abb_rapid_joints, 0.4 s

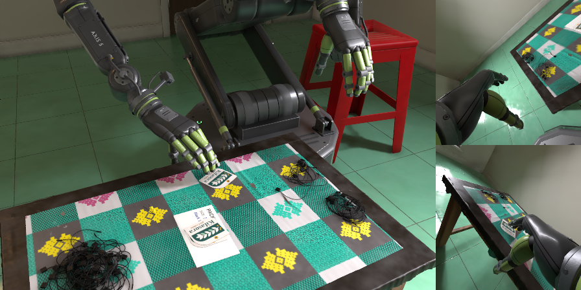R joints -41 71 -3 107 -12 9 64, 338 -352 410, 29 19 -94, 80 49 34, 96, tips 15 -12 123, 21 106 124, 4 107 125, -12 107 122, -28 103 103. L joints 19 -5 -51 124 -19 -115 41, 358 -25 553, 0 0 -100, -100 0 0, 96, tips 15 12 123, 21 -106 124, 4 -106 125, -13 -107 122, -28 -104 102. Torso joints 75. Camera 976 -563 901, -77 32 -55, 39 92 0
T_ROB_R: MoveAbsJ [-41.0,71.3,-3.4,107.1,-12.0,8.9,63.8], vmax, fine, tool0;
T_ROB_R: g_MoveTo 96.0;
T_ROB_R: Set_thumb [15.1,-12.2,122.9];
T_ROB_R: Set_index [21.1,105.6,124.2];
T_ROB_R: Set_middle [4.3,106.5,125.0];
T_ROB_R: Set_ring [-12.3,106.6,121.8];
T_ROB_R: Set_little [-27.9,103.1,103.0];
T_ROB_L: MoveAbsJ [19.5,-5.4,-50.8,123.6,-18.7,-115.1,40.7], vmax, fine, tool0;
T_ROB_L: g_MoveTo 96.0;
T_ROB_L: Set_thumb [15.1,12.0,123.1];
T_ROB_L: Set_index [21.1,-105.6,124.2];
T_ROB_L: Set_middle [4.0,-106.2,125.3];
T_ROB_L: Set_ring [-12.6,-106.9,121.5];
T_ROB_L: Set_little [-28.2,-104.4,102.2];
Set_torso [74.6];

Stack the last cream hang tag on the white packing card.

T_ROB_R: MoveAbsJ [-33.2,66.3,-10.0,101.7,-14.0,12.4,61.7], vmax, fine, tool0;
T_ROB_R: Set_thumb [15.2,-12.3,122.8];
T_ROB_R: Set_index [21.2,105.5,124.2];
T_ROB_R: Set_middle [4.3,106.7,125.0];
T_ROB_R: Set_ring [-12.1,106.4,121.2];
T_ROB_R: Set_little [-28.1,104.2,102.3];
